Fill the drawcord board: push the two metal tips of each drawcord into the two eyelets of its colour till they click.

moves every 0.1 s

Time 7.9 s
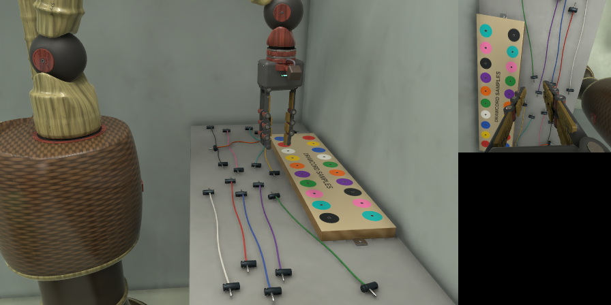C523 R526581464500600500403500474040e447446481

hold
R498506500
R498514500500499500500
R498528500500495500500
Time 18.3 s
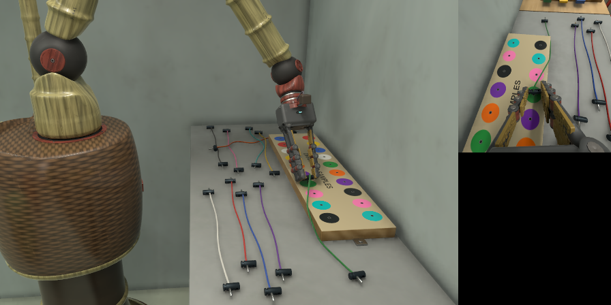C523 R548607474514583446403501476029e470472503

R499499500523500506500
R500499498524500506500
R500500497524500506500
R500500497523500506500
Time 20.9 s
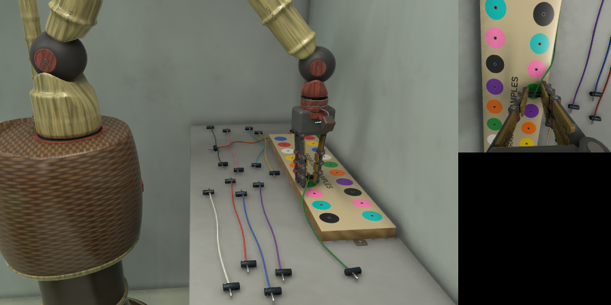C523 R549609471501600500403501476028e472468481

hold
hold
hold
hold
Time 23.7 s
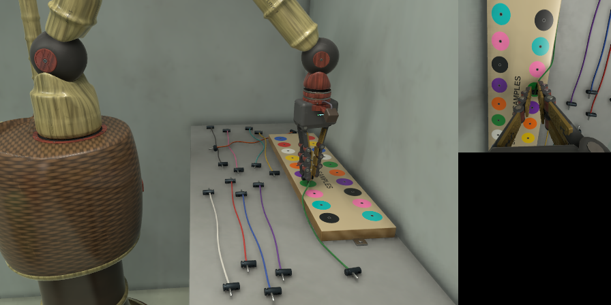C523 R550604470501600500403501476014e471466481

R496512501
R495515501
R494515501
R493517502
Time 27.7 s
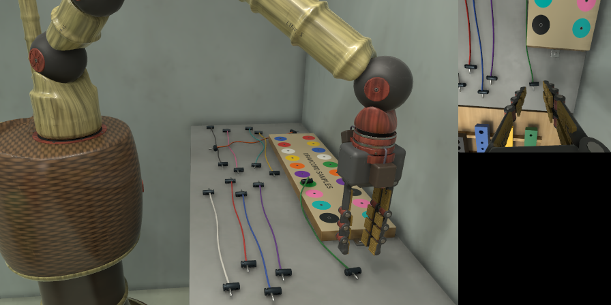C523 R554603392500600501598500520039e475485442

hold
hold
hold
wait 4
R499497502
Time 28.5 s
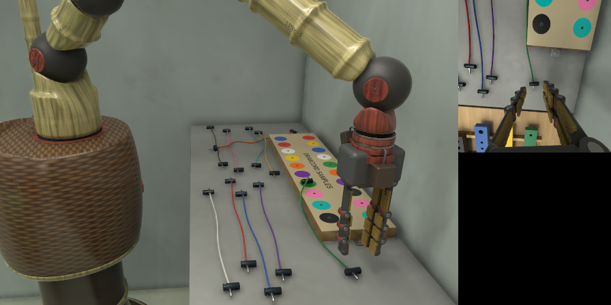C523 R554603392500600500598500520039e475485442

hold
hold
hold
R497510505494499499500
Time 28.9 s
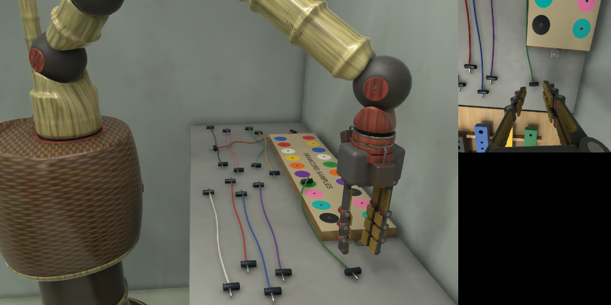C523 R554603393500600500598500520039e475485442

R496521509489498497500
R495525510490498498500
R498518505
R499514501
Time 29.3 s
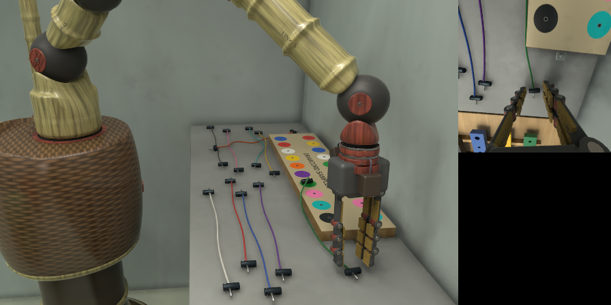C523 R553612395502599489598500522039e475485446

R499511500
R498505500
hold
hold
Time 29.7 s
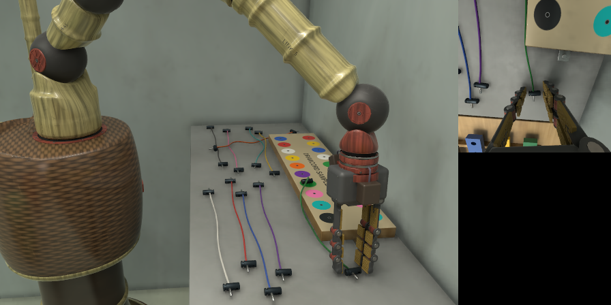C523 R553615395502599489598500522039e476486446

R499497501500500499487
hold
hold
hold
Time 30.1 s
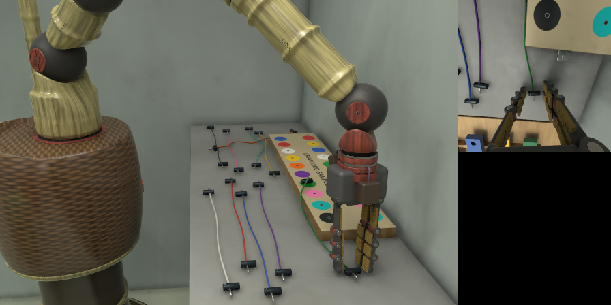C523 R553615395503599489598500522036e476486446

hold
hold
R499498500501500501500
R499498499506500502500
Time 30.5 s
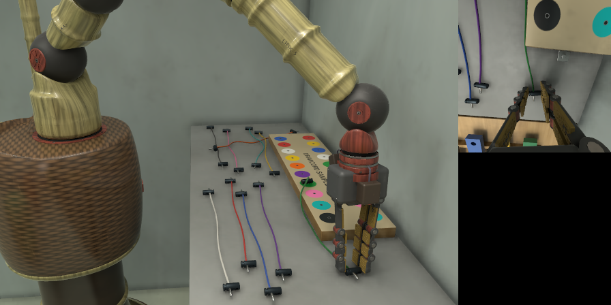C523 R553615395502600490598500522028e476486445

R499497498512500503500
R499497497516500504500
R500497497518500504500
R500497498517500503500
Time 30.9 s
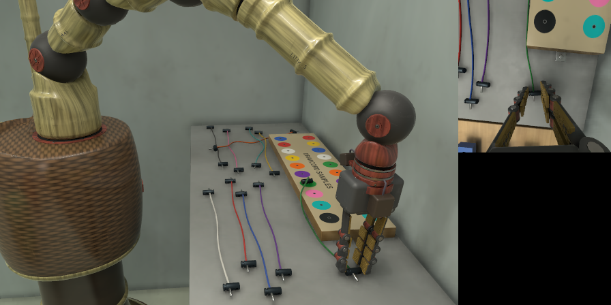C523 R554614394497599512598501522028e478494438

R499496498515500503500
R499492499511500502500
R499487500507500501500
R499478500504500500500
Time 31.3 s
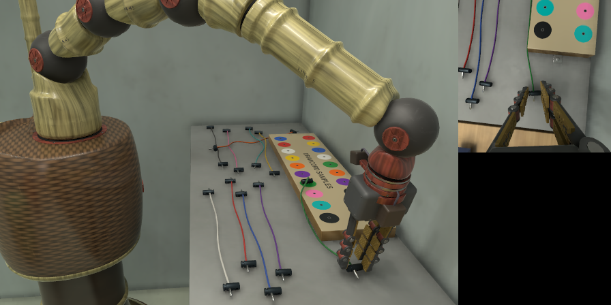C523 R554611393494596526597500522028e479502432

R498473500
R499478500
hold
hold
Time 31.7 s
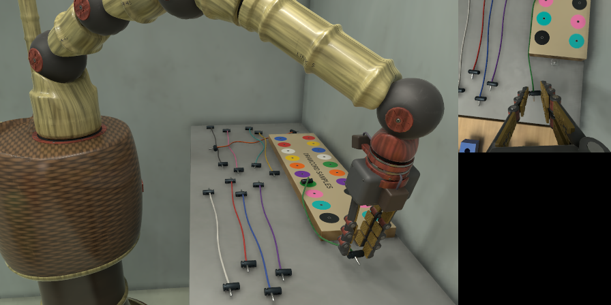C523 R553605393494596527598500522028e478499432

hold
hold
R497496501
R495487503
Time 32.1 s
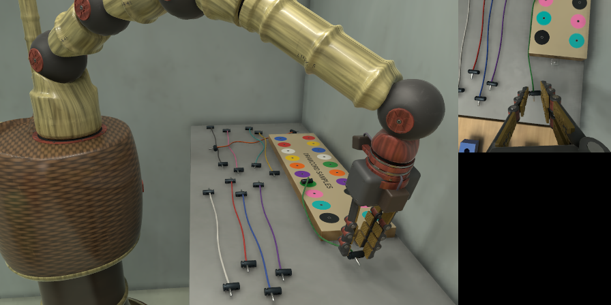C523 R553605393494596527598500522028e478499432

R491475506500499500500
R482459512500491500500
R470449517500481500500
R457449521500471500500
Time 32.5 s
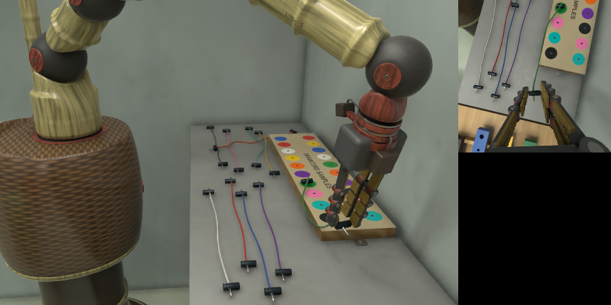C523 R545589398491596525593499538028e473486436

R447457524500466501500
R447468530500462501500
R453476538500461500500
R469488550500458499500
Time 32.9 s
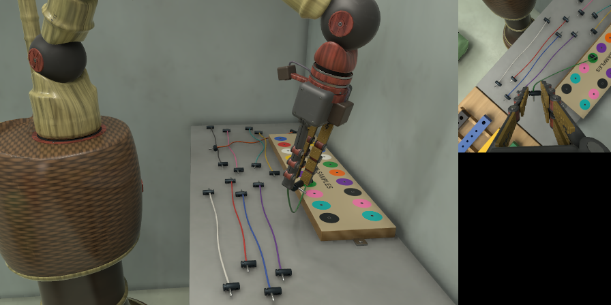C523 R526578411481597516562499578028e462465448

R485497561500455499500
R502506567499452499500
R513512566498451499500
R523516562498451498500
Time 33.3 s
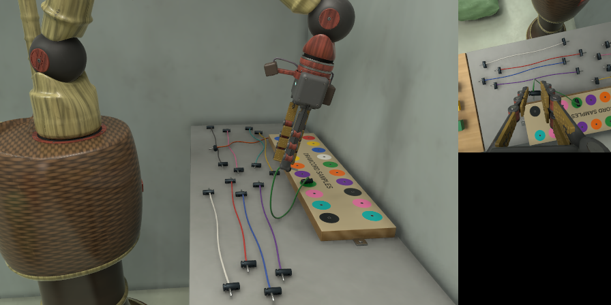C523 R529581437477597499500501600028e461458466

R529518558499451498500
R538520550498451498500
R545523543497452499500
R548524541494454503500
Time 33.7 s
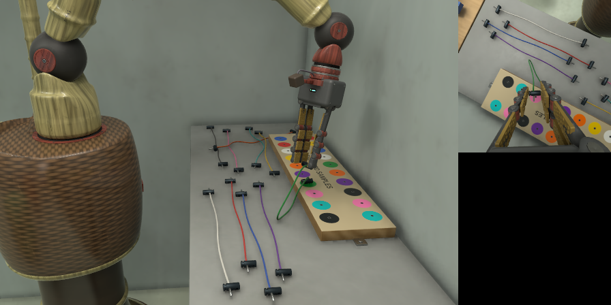C523 R545590456484597482437504578028e469462480

R544523545490456507500
R529518553484460508500
R514511560479464508500
R502506562475469507500
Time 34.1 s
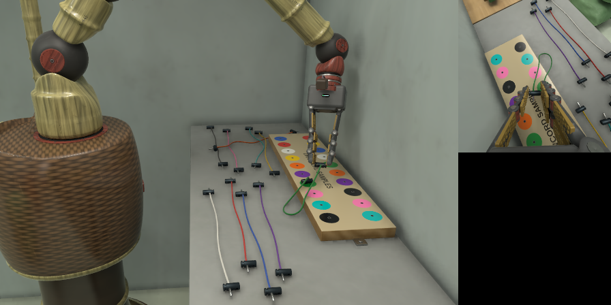C523 R557598478489587452406506532028e479473499

R500505559473473505500
R506507550476477502500
R515509541481480501500
R524508526487485500500
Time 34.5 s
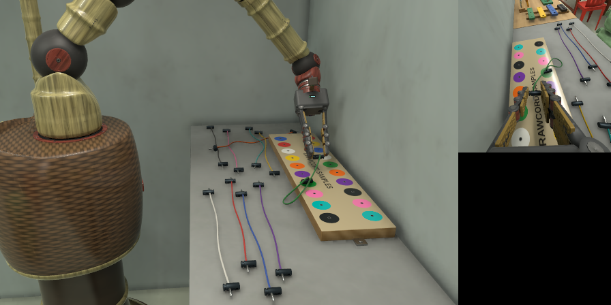C523 R561601498505568427400507500028e482483521

R528507513492490499500
R524504503497495499500
R516503500
R508500498
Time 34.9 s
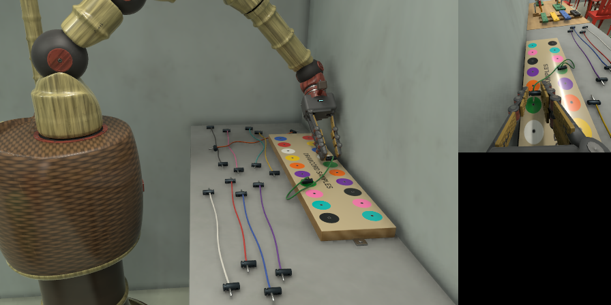C523 R570603500510564424400507493028e485492525

hold
hold
hold
hold
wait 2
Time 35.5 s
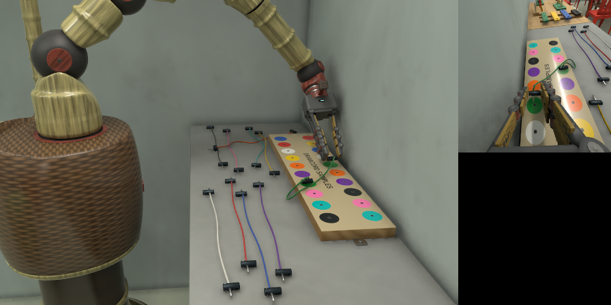C523 R570603500510564424401507493028e486492525

R499499498
hold
hold
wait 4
R499499502
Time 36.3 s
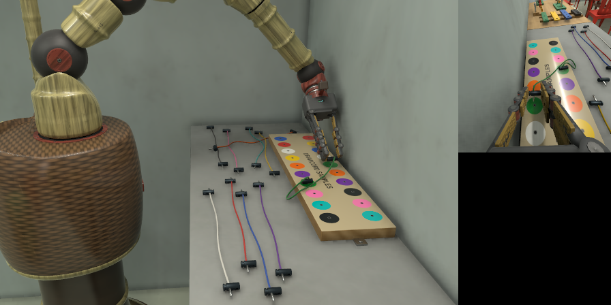C523 R570603500510564424401507493028e486492525

R498500505
R498502506
R498503504
R499503501
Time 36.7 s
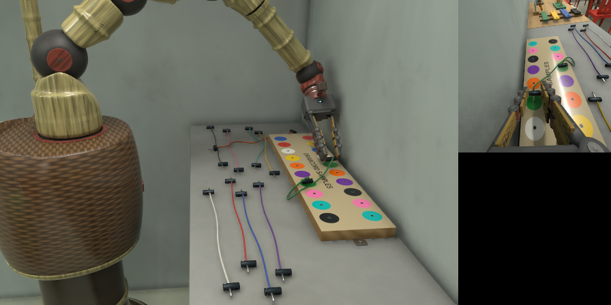C523 R570605502510564424401507493028e486493526

R499503498
R500503498
R499503498
hold
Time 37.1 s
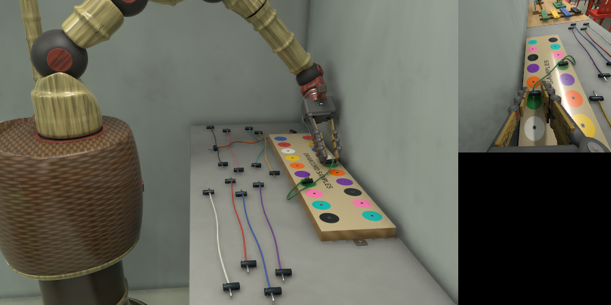C523 R570606502510564424401507493028e486494526

hold
hold
R500501501502500500500
R501501502505499500500
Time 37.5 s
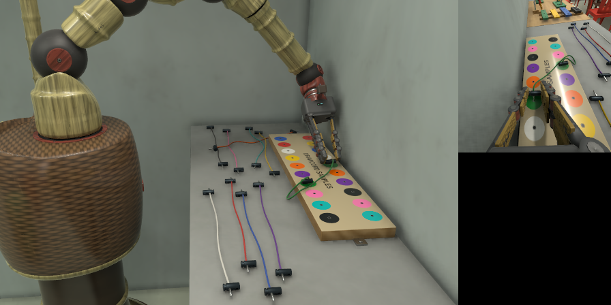C523 R570606502510565425401507493028e486494526

R501501504510499501500
R500500505514499501500
R500500504518499501500
R499500503520499501497
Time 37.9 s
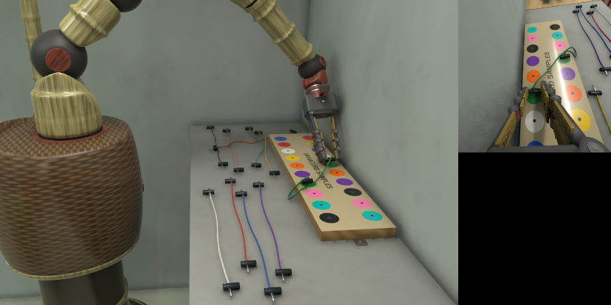C523 R570607503510578438401507493029e485488522

R500499500522499502500
R500499499524498502500
R500500497525498502500
R500500497526498502500
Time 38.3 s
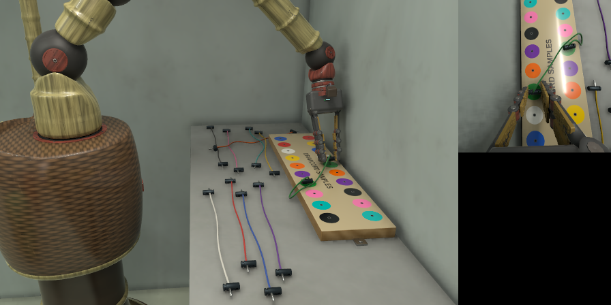C523 R570607503509594467401507493028e482479511

R500501497525499502500
R500502497523499501490
R500502498518499501490
R500503499514499500490
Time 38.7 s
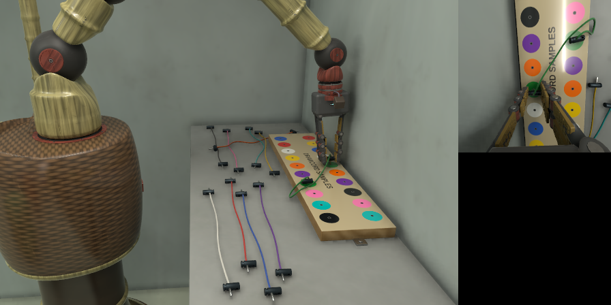C523 R570608502507600495400507493028e481475500

R499504501508499500500
R498505501503500500500
R498506501
R497507501
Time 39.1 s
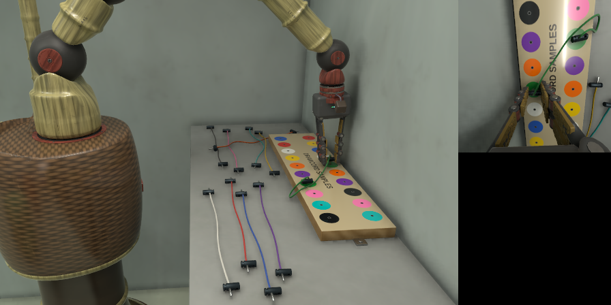C523 R570608502507600500401507493027e482475497

hold
hold
R498503500500500500510
R499501499500500500508
hold
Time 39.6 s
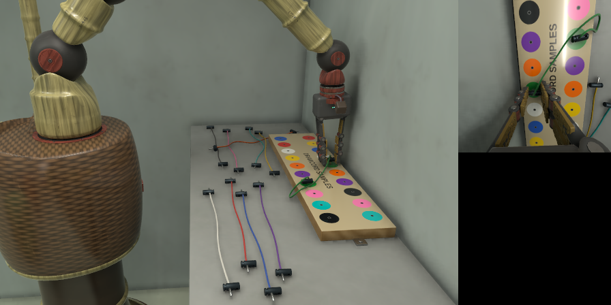C523 R570608501507600500400507493027e482475497

R499499499
R500491497
R501482495
R500484496
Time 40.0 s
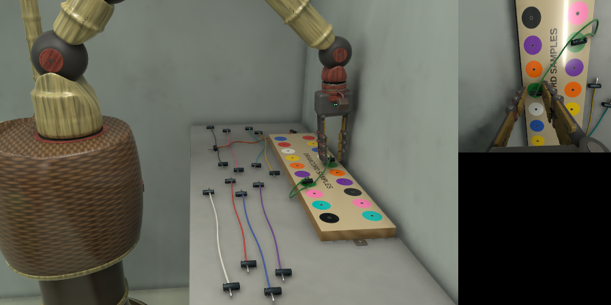C523 R571605500507600500401507493035e481474496

hold
R498499500
R499499500500500500479
R499498500
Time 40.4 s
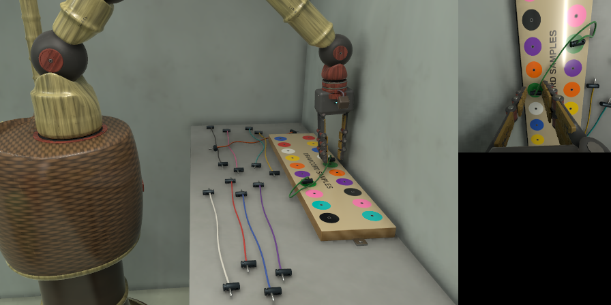C523 R571605500507600500400507493035e481473496

hold
hold
hold
hold
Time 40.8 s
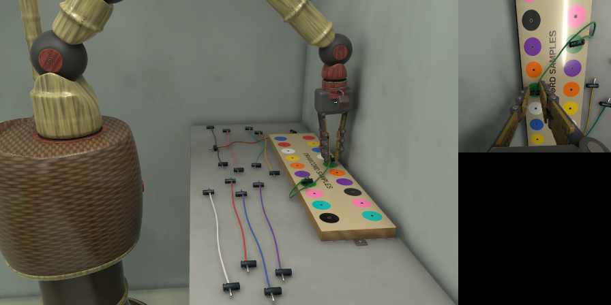C523 R571605500507600500400507493019e481473496

hold
hold
hold
R498503501
R497509501
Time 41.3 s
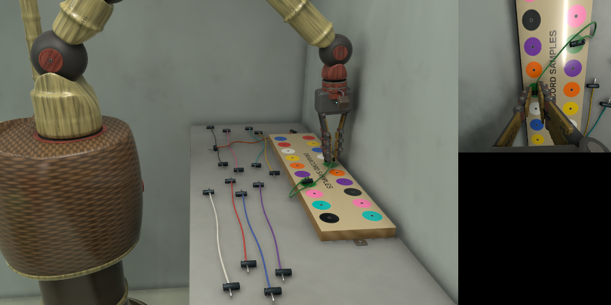C523 R571605500507600500401507493014e481474496

R496512500
R495516500
R495519500
R494522500
